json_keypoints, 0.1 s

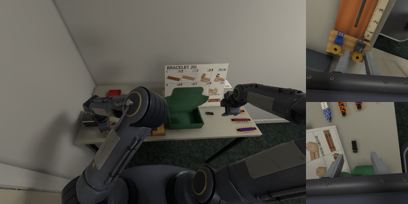R 421 -427 158, 32 -18 -93, -92 17 -36, 59. L 377 232 71, 0 0 -100, -96 -26 0, 32. Base. Head -3 50. Camera 49 -5 689, 64 -3 -77, -5 -100 0
{"right": {"points": [382.4, -404.8, 269.4, 457.8, -433.9, 172.2, 384.9, -420.0, 144.0]}, "left": {"points": [376.4, 231.6, 190.8, 351.5, 224.8, 70.7, 402.0, 238.6, 70.8]}, "base": [0.0, 0.0, 0.000], "head": [-0.053, 0.872]}

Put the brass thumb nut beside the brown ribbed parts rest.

{"right": {"points": [382.4, -404.8, 269.3, 457.8, -434.0, 172.1, 384.8, -420.2, 143.8]}, "left": {"points": [376.5, 231.8, 190.4, 351.4, 238.4, 70.3, 402.1, 225.5, 70.4]}}
